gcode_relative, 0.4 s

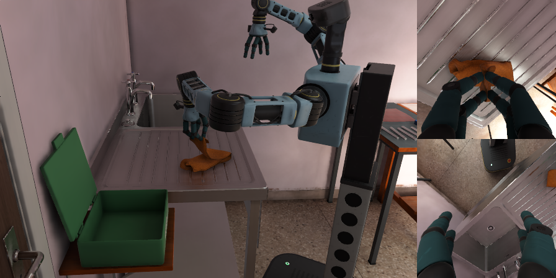R 428 -261 410, 0 1 -100, 19 98 1, 112, tips 19 -66 131, 19 66 131, -19 66 131, -19 -66 131. L 461 225 170, -6 -20 -98, -18 -96 21, 0, tips 19 5 131, 19 -10 132, -19 -5 131, -19 8 132. Base. Camera -149 1273 683, 43 -81 -40, -88 -48 1

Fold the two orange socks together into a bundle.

T1 G91 G1 X0.0 Y0.3 Z0.0
T2 G91 G1 X-4.1 Y40.0 Z-42.7 A-4.8 B0.4 C-5.3 S0.0
